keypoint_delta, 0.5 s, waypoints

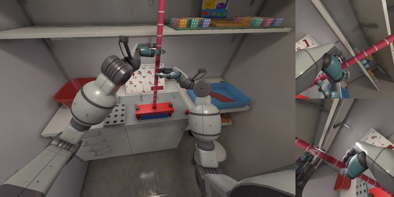R 61 277 529, -100 -1 4, 4 1 100, 18, tips 22 37 153, 31 75 154, 6 77 154. L 54 146 515, 93 1 38, 38 0 -93, 34, tips 21 -32 153, 30 -87 155, 5 -87 155. Base. Head -8 42. Camera 1551, 0 67 74, 100 0 0

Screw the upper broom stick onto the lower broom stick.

R499501502500504514499504486t500534487i499478491m500491496 L487500524499500502503500494t500500500i500503499m500504499 B500500500
